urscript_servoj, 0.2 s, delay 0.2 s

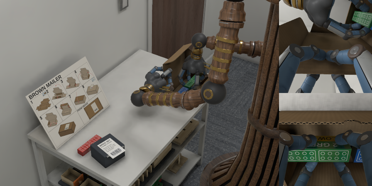R joints -29 9 -27 88 2 -91 -20, 427 184 52, 8 5 -100, 25 97 7, 58, tips 0 -38 179, 40 0 180, 0 39 180, -39 0 179. L joints -39 -22 65 79 109 -90 -54, 444 332 159, 51 -86 -3, -72 -41 -56, 8, tips 0 14 173, 14 3 172, -1 -14 174, -14 -1 173. Torso joints 548. Base. Camera -1182 1297 1445, 72 -35 -60, -45 -89 -1
servoj([-0.5006, 0.1617, -0.4698, 1.5349, 0.0316, -1.5923, -0.3451]) # right
rq_move(180) # right
set_thumb([0.000, -0.038, 0.179]) # right
set_index([0.040, 0.000, 0.180]) # right
set_middle([0.000, 0.039, 0.180]) # right
set_ring([-0.039, 0.000, 0.179]) # right
servoj([-0.6790, -0.3823, 1.1299, 1.3760, 1.9019, -1.5765, -0.9408]) # left
rq_move(245) # left
set_thumb([0.000, 0.014, 0.173]) # left
set_index([0.014, 0.003, 0.172]) # left
set_middle([-0.001, -0.014, 0.174]) # left
set_ring([-0.014, -0.001, 0.173]) # left
set_torso([0.548])
set_base([0.000, 0.000, 0.0000])

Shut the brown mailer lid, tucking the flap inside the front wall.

rq_move(207) # right
set_thumb([0.000, -0.031, 0.176]) # right
set_index([0.028, 0.000, 0.175]) # right
set_middle([0.000, 0.027, 0.175]) # right
set_ring([-0.027, 0.000, 0.174]) # right
servoj([-0.6768, -0.3838, 1.1258, 1.3737, 1.8972, -1.5718, -0.9390]) # left
rq_move(255) # left
set_thumb([-0.001, 0.000, 0.164]) # left
set_index([-0.006, -0.013, 0.157]) # left
set_middle([0.002, 0.004, 0.162]) # left
set_ring([0.008, 0.017, 0.156]) # left
set_base([0.000, 0.000, -0.0004])
